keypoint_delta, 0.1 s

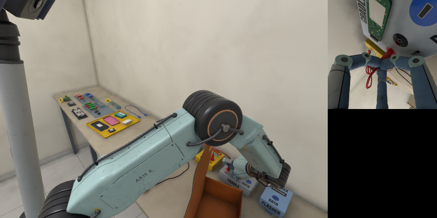R 312 559 562, -16 63 76, -84 32 -45, 1, tips 0 -11 132, 3 2 128, -10 5 133. Base. Camera 629, 0 43 90, 100 -1 0

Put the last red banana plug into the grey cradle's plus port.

R499502503494502496502498500t500509495i495497497m513494491 B500500500
